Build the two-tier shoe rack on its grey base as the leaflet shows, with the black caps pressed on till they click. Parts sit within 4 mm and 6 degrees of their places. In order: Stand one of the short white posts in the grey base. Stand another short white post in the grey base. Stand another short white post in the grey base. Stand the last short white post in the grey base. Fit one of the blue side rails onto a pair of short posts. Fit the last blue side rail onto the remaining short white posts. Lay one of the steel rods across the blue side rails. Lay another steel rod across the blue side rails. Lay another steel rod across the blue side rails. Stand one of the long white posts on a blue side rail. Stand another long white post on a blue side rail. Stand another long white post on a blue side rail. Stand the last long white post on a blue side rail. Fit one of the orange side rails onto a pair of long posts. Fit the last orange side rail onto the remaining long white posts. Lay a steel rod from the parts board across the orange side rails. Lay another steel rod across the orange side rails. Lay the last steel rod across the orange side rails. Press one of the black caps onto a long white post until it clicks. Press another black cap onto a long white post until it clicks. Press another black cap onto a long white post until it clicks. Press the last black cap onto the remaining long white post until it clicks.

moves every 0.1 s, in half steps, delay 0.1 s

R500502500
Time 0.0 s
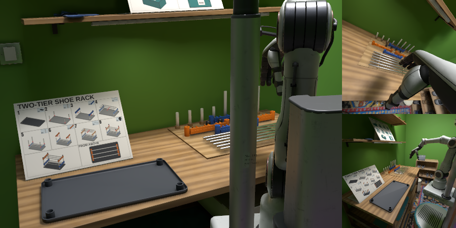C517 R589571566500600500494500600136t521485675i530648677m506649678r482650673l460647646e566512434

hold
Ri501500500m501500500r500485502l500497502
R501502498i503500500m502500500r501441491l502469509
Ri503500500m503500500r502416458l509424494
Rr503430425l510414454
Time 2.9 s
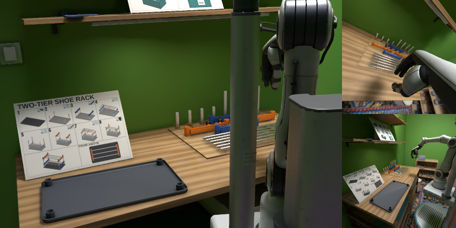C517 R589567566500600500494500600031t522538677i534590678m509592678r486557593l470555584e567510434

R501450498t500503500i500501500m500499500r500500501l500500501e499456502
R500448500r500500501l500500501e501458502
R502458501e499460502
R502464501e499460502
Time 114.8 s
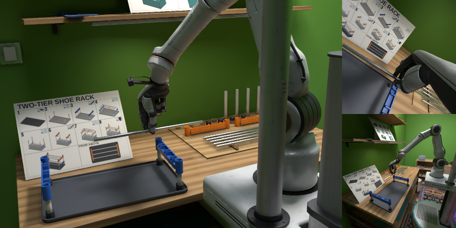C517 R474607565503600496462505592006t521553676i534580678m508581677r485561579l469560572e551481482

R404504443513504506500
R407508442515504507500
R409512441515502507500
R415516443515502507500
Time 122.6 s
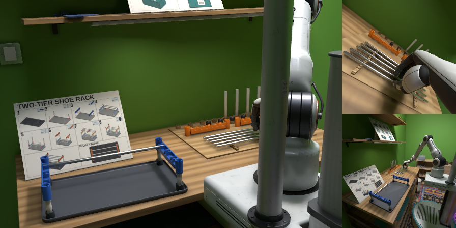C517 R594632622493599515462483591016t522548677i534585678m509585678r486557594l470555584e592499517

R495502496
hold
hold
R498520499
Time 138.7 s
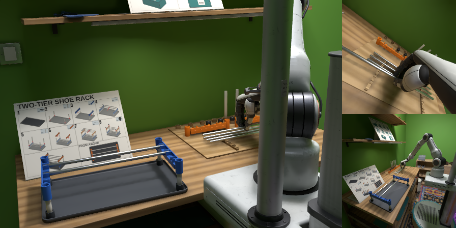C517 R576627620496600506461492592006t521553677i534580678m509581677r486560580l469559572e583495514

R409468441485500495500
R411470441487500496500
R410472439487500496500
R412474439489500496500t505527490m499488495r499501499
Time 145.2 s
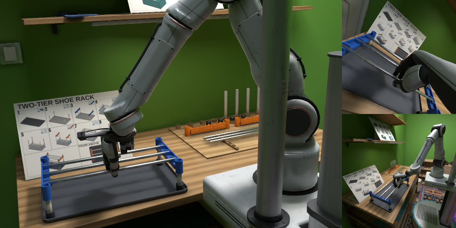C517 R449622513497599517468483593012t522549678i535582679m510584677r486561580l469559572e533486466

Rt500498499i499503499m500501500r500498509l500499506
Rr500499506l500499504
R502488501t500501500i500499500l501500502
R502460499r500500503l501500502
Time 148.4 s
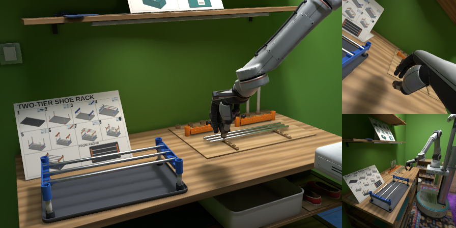C517 R545609557496598517469483594018t522547677i534586678m510586677r486557594l470555585e635482507

B500457500
B500465500
B501473499
B500480499
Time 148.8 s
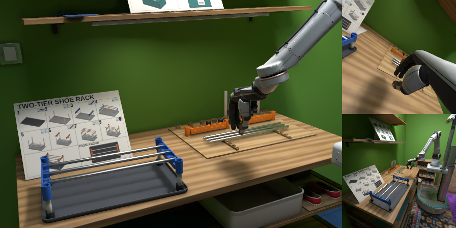C517 R561608565496599517469483594018t522547677i534586678m510586677r486557594l470555585e652482515

B500487500
hold
hold
hold
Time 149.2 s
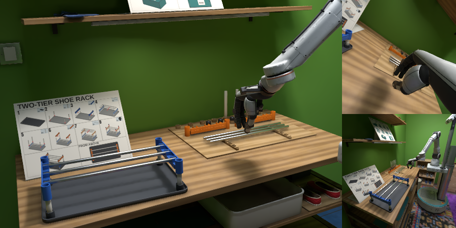C517 R565609567496599517469483594018t522547677i534586678m510586677r486557594l470555585e658482518

hold
hold
R504496526t500498500i500503500m499502500 B500500500
R511488558t500495500i500506500m499505500
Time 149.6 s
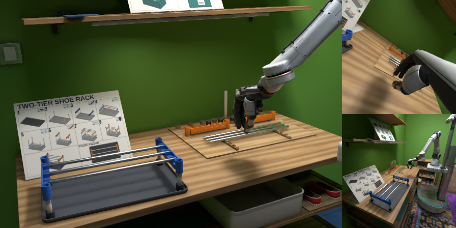C517 R565609567496599517469483594018t522547677i534586678m510586677r486557594l470555585e657482517

R518482585500498500500m500505501
R522478599
R524476606500498500500
R523476608
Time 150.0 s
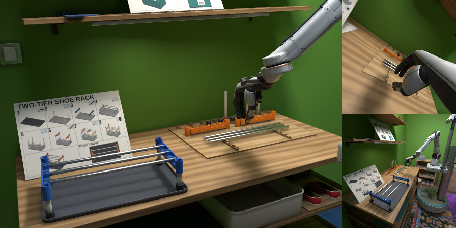C517 R568605583496599516468484593028t521542677i534591678m509591678r486557594l470555585e661481522

R524476606
R524476606502498501500
R526478604
R526480606
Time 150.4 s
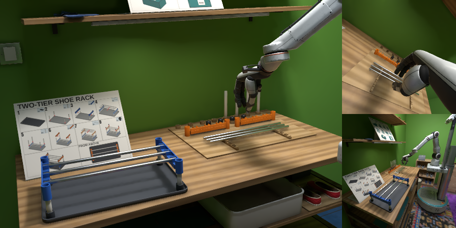C517 R574599609496599515466485593028t522542677i534592678m509591678r486557594l470555585e664481527

R526480606502500501500
R526480604502498501500
R528480605
R529482603
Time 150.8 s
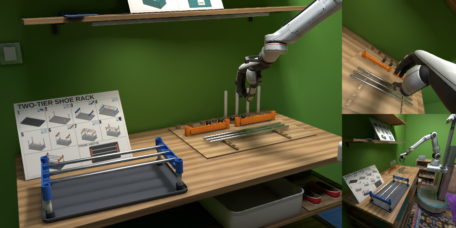C517 R580595633496599514465485593028t522542677i534592678m509591678r486557594l470555585e664482534

R529482603502498501500
R530484606
R533486604
R535488605502498501500
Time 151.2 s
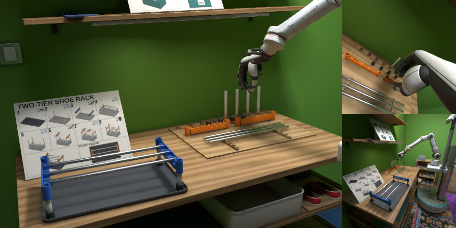C517 R586591656496599514464486592028t522542677i534592678m509591678r486557594l470555585e662486544

R537490605
R537492604502498501500
R540494600
R545498600502498501500
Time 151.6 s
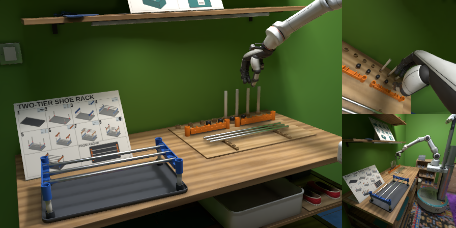C517 R594589679496599513463486592028t522542677i534592678m509591678r486557594l470555585e662492557

R548504596
R550510597502498501500
R550512595
R550512595504498501500
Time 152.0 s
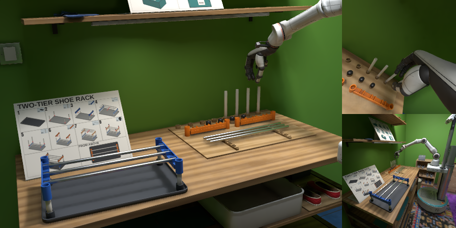C517 R604590700496599512461487591028t522542677i534592678m509591678r486557594l470555585e663501570

R551512593503498503500
R548518588501498502500
R535530563502498501500
R520538537
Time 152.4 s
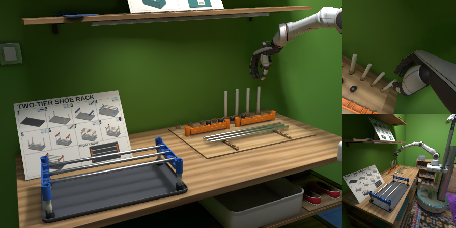C517 R615593720495599512460487591028t522542677i534592678m509591678r486557594l470555585e665517585

R506526514
hold
hold
hold
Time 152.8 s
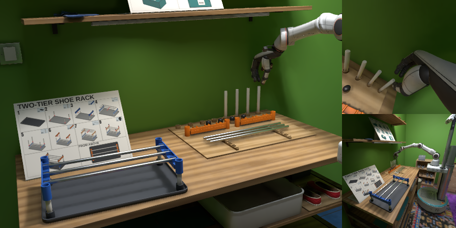C517 R617598724495599513460486590028t522542677i534592678m509591678r486557594l470555585e666523589

hold
R497500497
R495500494
R495500494
hold
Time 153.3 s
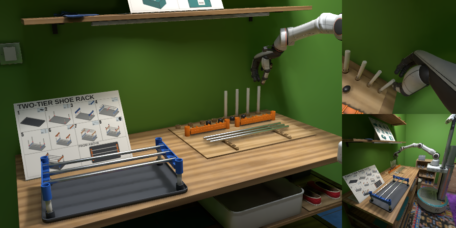C517 R616598724495599513460486590028t522542677i534592678m509591678r486557594l470555585e666522589

hold
R499504498
R498524501
R496548505
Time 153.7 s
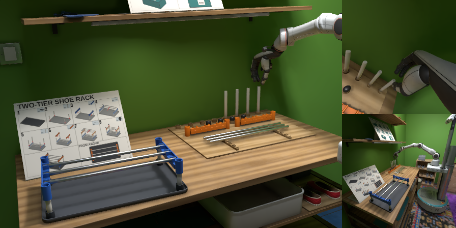C517 R616598724495599513460486590028t522542677i534592678m509591678r486557594l470555585e666523589

R497570503
R498576499
R499582498
R501578498t500503500i500499500m500496499
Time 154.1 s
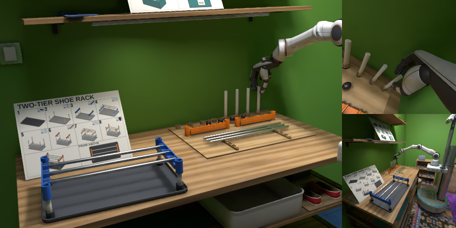C517 R616613724495599513460486590028t522542677i534592678m509591678r486557594l470555585e665528592

R501568498t500505500i500496500m500494499
R499552498t500505500m500495500
R499528498t500504500i500496500m500496500
R499508498t500504500i500496500m500496500
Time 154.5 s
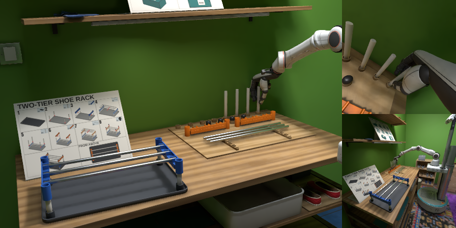C517 R616627725495599513460486590019t522547677i534588678m509586678r486557594l470555585e664534594

Rt500504500i500496500m500495500
Rt500504500i500496500m500495500
Rt499504500i500496500m500495500
Rt499499500i500496500m499500500
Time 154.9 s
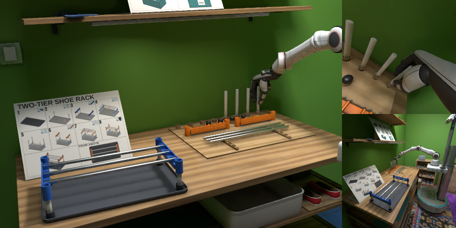C517 R616627725495599513460486590010t522551677i534583678m509581678r486557594l470555585e664535594

Ri500496501
R499498498i500496500
R499484498i500494500
R499466498t500503499i499498499m500499499
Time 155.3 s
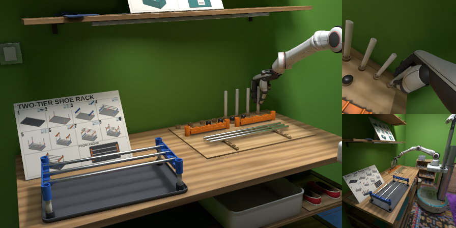C517 R616627725495599513460486590009t521549677i534578678m508581678r486557594l470555585e664535594

R499460496t501507499i499498499m500497499r500500499l500501498
R499468496t501510497i499498498m500496498r500500496l501500496
R499482498t501510497i499496498m500495498l501501496
Rr500500496l501501496
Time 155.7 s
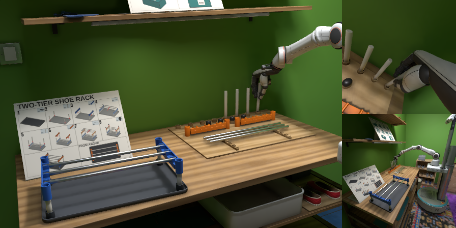C517 R616619724495599513460486590005t522552676i533577677m508581678r486557591l470556582e665531593

Rt500508498i499496499m500495498r500500496l501501496
Rr500500496
R499496498r500501496l500501497
R499470496r500501496l500501497
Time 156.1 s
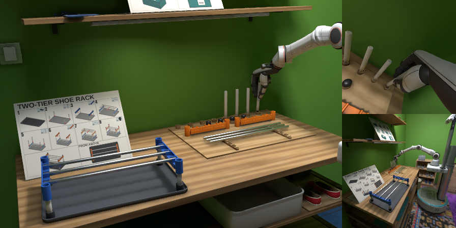C517 R616619725495599513460486590005t522552676i533576677m509581678r486557586l470557577e665531593

R497440491
R485416473500498500500r499501496l500501497
R474416450498496499500
R460436427499494498500
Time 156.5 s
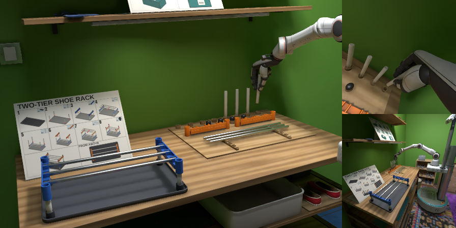C517 R615608722494599513459486590005t521552676i533576677m509581678r486558582l470558574e665524589

R450464409499494498500r500502498l500501499
R445486401499492498500
R441494398498492499500
R439498398498492499500
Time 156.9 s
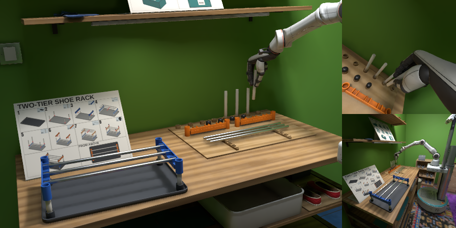C517 R604598702494599513454485588005t521552676i533576677m509581678r486560580l469559572e663508577

R440498396499492498500
R441498398499492498500
R439498400498492499500
R438498401496492499500
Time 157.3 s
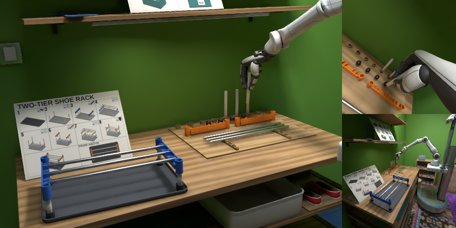C517 R591597681494599514450485585005t521552676i533576677m509581678r486560580l469560572e661497564

R436498401496492499500
R436498403499492498500
R436498403499492498500
R431498404498492499500
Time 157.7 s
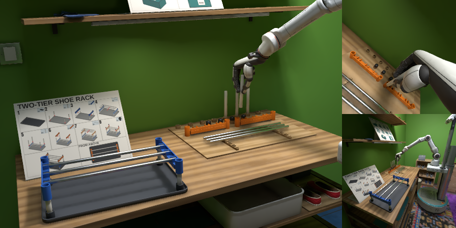C517 R578596660494599513444486582005t521552676i533576677m509581678r486560580l469560572e659491554

R431498405498492499500
R431498405499492498500
R429498405499492498500t499509497i500498499r499501500
R428498407500492500500
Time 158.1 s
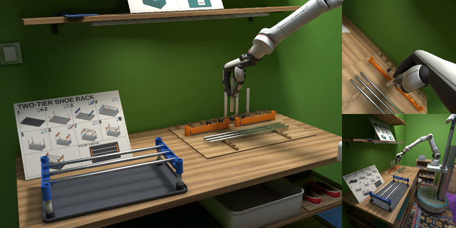C517 R564594640495599513440487579005t521552676i533576677m509581678r486560580l469560572e657488545

R427498411500492500500
R425500410498492499500
R422498413498490499500
R421498415500490500500
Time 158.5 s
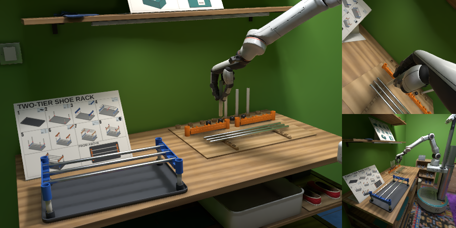C517 R548593621494599512435487575005t521553676i534576677m509581678r485561580l469560572e653487539

R418498418500490500500
R415498422498490499500
R412496427498492499500
R409496430500492500500
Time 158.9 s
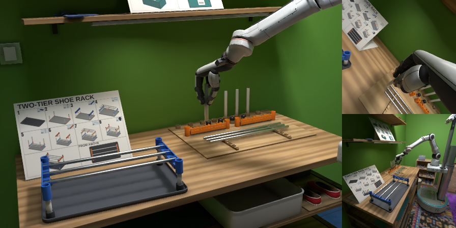C517 R531592604494599512430488570005t521553676i534576677m509581678r485561580l469560572e646489535

R407496434500490500500
R405496435500490500500
R404496437500490500500
R403496435499490502500t499508498m500494498
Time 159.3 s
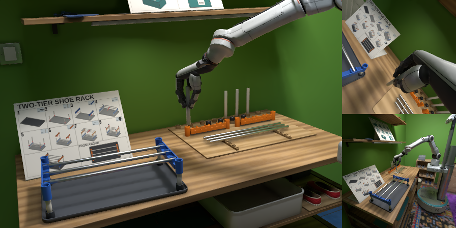C517 R511591589495599512425489565005t521553676i534576677m509581678r485561580l469560572e635496533

R406496438501490502500
R406500438502490501500
R411506441500492500500
R434520457499494502500
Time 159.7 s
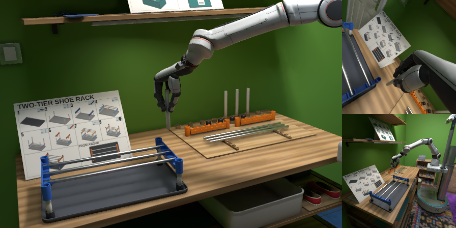C517 R491590576495599512421489560005t521552676i534576677m509581678r485561580l469560572e623506530

R460532475
R483526488501498502500
R495512496
hold
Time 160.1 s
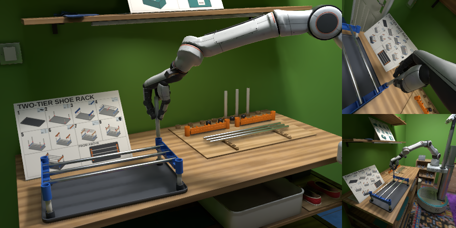C517 R483595571495599512419489558005t521552676i534576677m509581678r485561580l469560572e615515528

R500502500499500502500
hold
hold
R499502498i499499500m499493497
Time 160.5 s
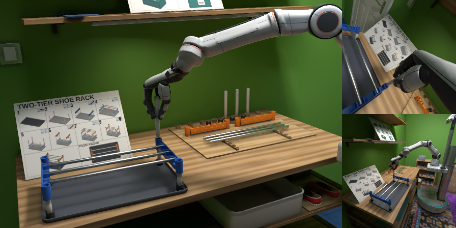C517 R483595571494599511419488558005t521552676i534576677m509581678r485561580l469560572e616514529

hold
R499504498
R499506496
R499516496
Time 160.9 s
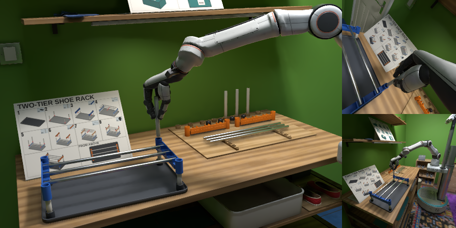C517 R483595571494599511419488558005t521552676i533577678m508580678r485561580l469560572e616514529

R499530496
R501538498
R499534498
R499522498
